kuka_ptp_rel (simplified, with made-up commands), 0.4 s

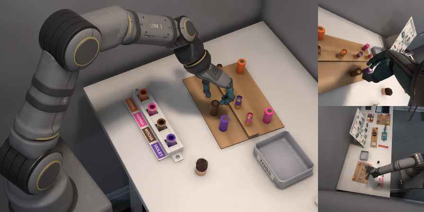R joints -16 28 -9 100 -43 47 98, 535 -21 86, 0 0 -100, 49 -87 -1, 25, tips 12 20 105, 20 58 105, 5 58 105. Torso joints 501. Base. Camera -61 -569 1107, 36 48 -80, 80 -60 1

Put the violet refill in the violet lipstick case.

PTP_REL {A1 2.99, A2 7.70, A3 0.51, A4 -10.87, A5 2.52, A6 1.07, A7 -4.57}
GRIP(25.0)
